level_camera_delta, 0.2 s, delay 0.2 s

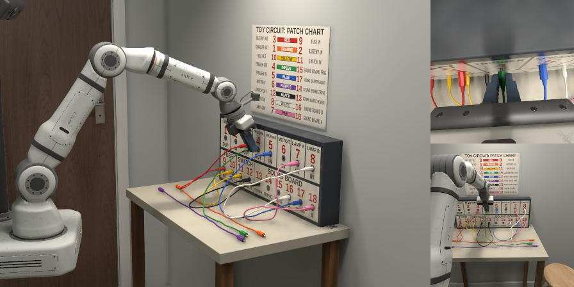R 123 418 1961, 43 87 23, 47 -1 -88, 11. Base. Camera 592, 0 20 98, 100 -1 0

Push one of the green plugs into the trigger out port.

R510500505500500499489 B500500500
